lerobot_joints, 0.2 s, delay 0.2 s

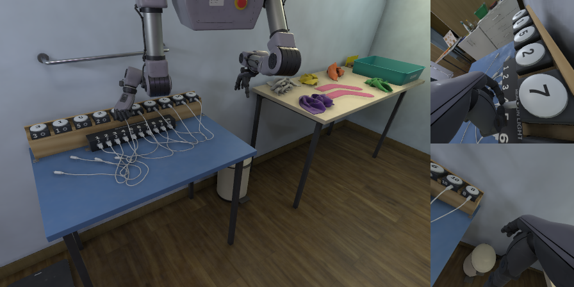R joints -52 -8 136 0 -47 -8, 189 -251 205, 0 0 -100, 100 0 0, 96, tips 15 -12 123, 26 105 124, 5 106 125, -16 106 122, -40 102 103. L joints -12 1 93 -21 -104 129, 246 356 100, 2 -10 -99, 66 -75 9, 0, tips 14 -39 107, 21 -53 108, 5 -45 63, -12 -43 56, -28 -40 51. Torso joints 641. Base. Camera -948 399 695, 77 -34 -54, -38 -92 4
{"right_j1.pos": -52.0, "right_j2.pos": -7.9, "right_j3.pos": 135.9, "right_j4.pos": -0.2, "right_j5.pos": -46.8, "right_j6.pos": -7.8, "right_grip.pos": 100, "right_thumb_x.pos": 15.0, "right_thumb_y.pos": -12.1, "right_thumb_z.pos": 123.1, "right_index_x.pos": 25.9, "right_index_y.pos": 105.4, "right_index_z.pos": 124.4, "right_middle_x.pos": 5.0, "right_middle_y.pos": 106.3, "right_middle_z.pos": 125.3, "right_ring_x.pos": -16.1, "right_ring_y.pos": 106.2, "right_ring_z.pos": 121.7, "right_little_x.pos": -39.7, "right_little_y.pos": 102.0, "right_little_z.pos": 103.2, "left_j1.pos": -12.3, "left_j2.pos": 1.3, "left_j3.pos": 93.1, "left_j4.pos": -20.9, "left_j5.pos": -103.7, "left_j6.pos": 129.3, "left_grip.pos": 0, "left_thumb_x.pos": 13.7, "left_thumb_y.pos": -39.3, "left_thumb_z.pos": 107.5, "left_index_x.pos": 21.4, "left_index_y.pos": -52.8, "left_index_z.pos": 108.4, "left_middle_x.pos": 5.0, "left_middle_y.pos": -45.0, "left_middle_z.pos": 63.0, "left_ring_x.pos": -11.8, "left_ring_y.pos": -43.0, "left_ring_z.pos": 55.6, "left_little_x.pos": -27.7, "left_little_y.pos": -40.0, "left_little_z.pos": 50.9, "t1.pos": 640.6, "forward.pos": 0.0, "left.pos": 0.0, "turn_left.pos": 0.0}

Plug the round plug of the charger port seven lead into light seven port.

{"right_j1.pos": -51.6, "right_j2.pos": -8.0, "right_j3.pos": 135.8, "right_j4.pos": -0.2, "right_j5.pos": -47.1, "right_j6.pos": -7.9, "right_grip.pos": 100, "right_thumb_x.pos": 15.0, "right_thumb_y.pos": -12.0, "right_thumb_z.pos": 123.1, "right_index_x.pos": 25.9, "right_index_y.pos": 105.4, "right_index_z.pos": 124.4, "right_middle_x.pos": 5.0, "right_middle_y.pos": 106.3, "right_middle_z.pos": 125.3, "right_ring_x.pos": -16.1, "right_ring_y.pos": 106.2, "right_ring_z.pos": 121.8, "right_little_x.pos": -39.7, "right_little_y.pos": 102.0, "right_little_z.pos": 103.2, "left_j1.pos": -10.2, "left_j2.pos": 1.6, "left_j3.pos": 91.7, "left_j4.pos": -20.8, "left_j5.pos": -104.1, "left_j6.pos": 129.1, "left_grip.pos": 0, "left_thumb_x.pos": 16.4, "left_thumb_y.pos": -44.0, "left_thumb_z.pos": 106.2, "left_index_x.pos": 21.4, "left_index_y.pos": -48.2, "left_index_z.pos": 106.9, "left_middle_x.pos": 5.0, "left_middle_y.pos": -45.0, "left_middle_z.pos": 64.0, "left_ring_x.pos": -11.6, "left_ring_y.pos": -42.2, "left_ring_z.pos": 56.3, "left_little_x.pos": -27.7, "left_little_y.pos": -40.0, "left_little_z.pos": 51.9, "t1.pos": 640.7, "forward.pos": 0.0, "left.pos": -0.2, "turn_left.pos": 0.0}
